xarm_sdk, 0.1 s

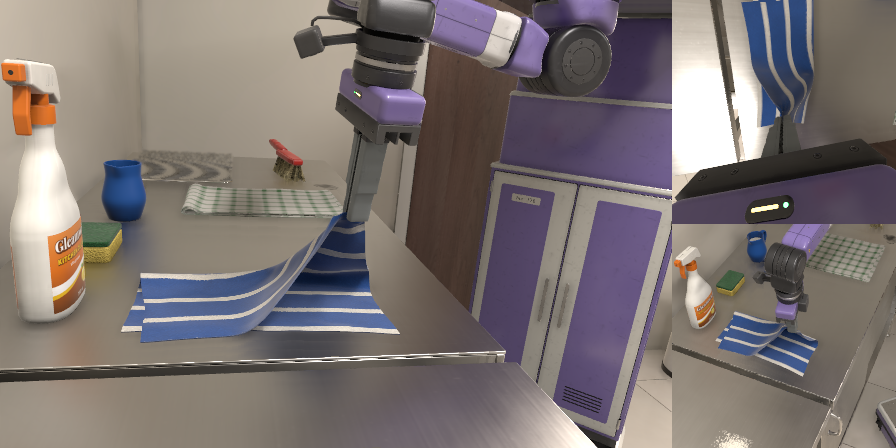R 840 -82 1035, -11 -17 -98, -55 -81 20, 2. Camera 1330 208 1182, -81 -52 -28, -56 83 8
arm.set_servo_cartesian([840.0, -82.0, 1035.2, 168.2, -0.6, -33.9])
arm.set_gripper_position(18)

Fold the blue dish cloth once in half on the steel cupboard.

arm.set_servo_cartesian([840.0, -82.9, 1035.1, 168.2, -0.6, -33.9])
arm.set_gripper_position(24)
